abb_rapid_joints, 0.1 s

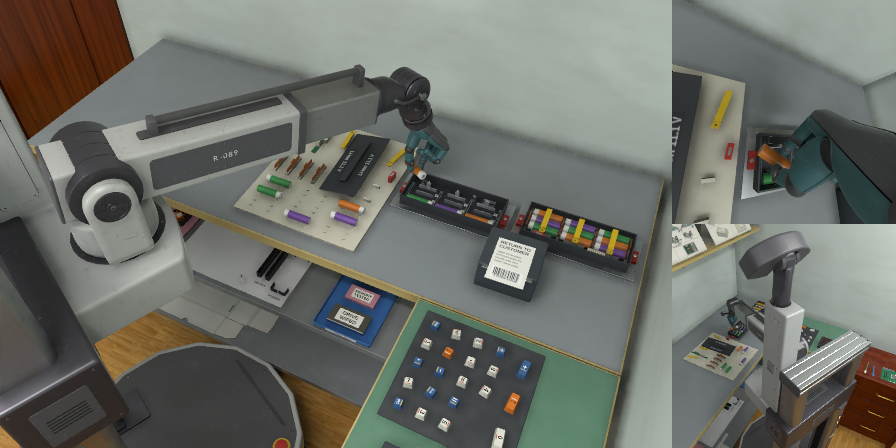R joints 5 83 146 -6 -66 5, 704 -66 87, -35 -2 -94, 92 -18 -34, 0, tips 15 33 122, 16 61 122, 7 32 71, -8 28 65, -17 31 57. Torso joints 692. Base. Camera -63 -805 1030, 40 55 -73, 80 -60 -2
MoveAbsJ [5.2,82.8,146.2,-6.2,-66.1,4.8], vmax, fine, tool0;
g_MoveTo 0.0;
Set_thumb [14.8,33.2,121.5];
Set_index [16.0,60.6,122.0];
Set_middle [6.9,32.0,71.0];
Set_ring [-7.9,28.4,65.0];
Set_little [-17.2,30.9,57.1];
Set_torso [691.8];
Set_base [0.0,0.0,0.0];

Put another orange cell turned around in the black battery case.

MoveAbsJ [7.2,82.3,155.8,-1.3,-65.7,-15.5], vmax, fine, tool0;
Set_thumb [16.8,46.1,117.1];
Set_index [17.7,49.4,119.2];
Set_middle [6.9,32.0,70.8];
Set_ring [-8.1,28.4,63.8];
Set_little [-16.3,30.2,58.1];
Set_base [0.0,0.3,0.0];
